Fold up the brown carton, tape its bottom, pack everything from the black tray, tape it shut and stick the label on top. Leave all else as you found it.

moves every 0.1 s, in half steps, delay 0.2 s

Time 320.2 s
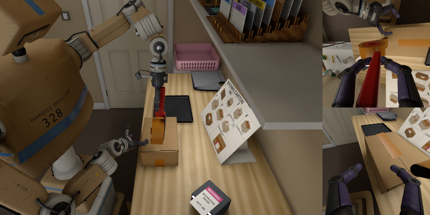C537 R466683426533553578592500461069t500457646i500543647e418646320 L492626413495598479502521598015t500516646i500484646e470551476

hold
hold
R497500496 L497498484502500498500
R495504497 L497502466503500495500
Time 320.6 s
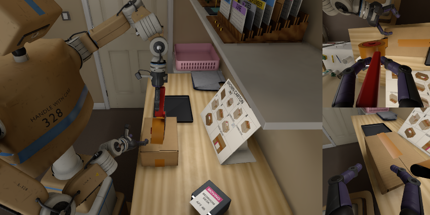C537 R466683426533553578592500461069t500457646i500543647e418646320 L492626413495598479502521598015t500516646i500484646e470551476

R495510497 L499510443507500493500
R495516497500502500500 L500520427511498492500
R495520495 L499538435511498492500
R495520497 L499552451509500494500
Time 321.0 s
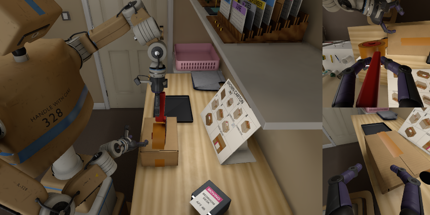C537 R466686426534553578592500460069t500457646i500543647e417646320 L492629403499599484502516599015t500516646i500484646e472551463

R498520498 L499562476506500497500
R498518500 L498564492504500497500
R498514502 L498550498502500498500
R496510501 L496530499
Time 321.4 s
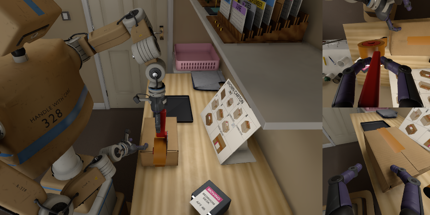C537 R465690425534553578592500460069t500457646i500542646e416647321 L493642396501600490503510599015t500516646i500484646e474558452

Ri500501501 L498514500500500500500
L498502502
hold
hold
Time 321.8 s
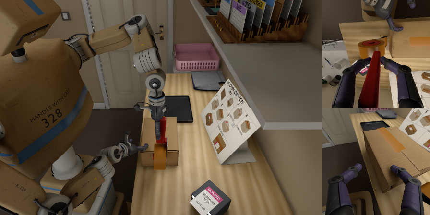C537 R465690426535552578592499460070t500457646i500543646e415648321 L493647396501600491503509600015t500516646i500484646e475561451

hold
hold
hold
L498494502
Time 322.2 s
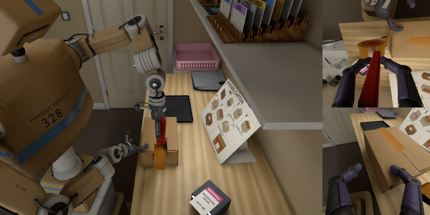C537 R465690426535552578592498460070t500457646i500543646e415648321 L493647396501600491503509600015t500516646i500484646e475561451

hold
hold
Ri500500502
hold
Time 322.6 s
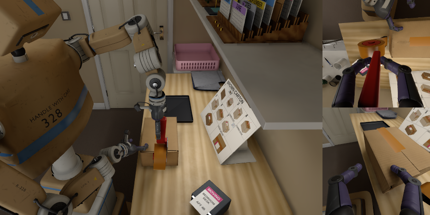C537 R465690426535552578592498460070t500457646i500543646e415648321 L493647396501600491503509600015t500516646i500484646e475561451

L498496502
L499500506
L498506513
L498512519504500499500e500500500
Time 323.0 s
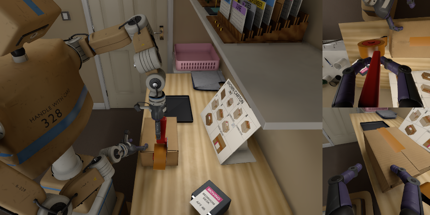C537 R465690425535552578592498460069t500457646i500543647e415648321 L493647396501600491503509600015t500516646i500484646e475561452

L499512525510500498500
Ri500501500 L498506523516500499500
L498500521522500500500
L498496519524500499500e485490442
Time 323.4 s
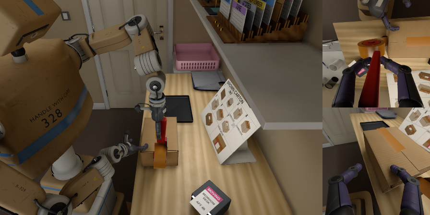C537 R465690426535552578592498460069t500457646i500543647e415648321 L493651401502600498503502600015t500516646i500484646e475561450

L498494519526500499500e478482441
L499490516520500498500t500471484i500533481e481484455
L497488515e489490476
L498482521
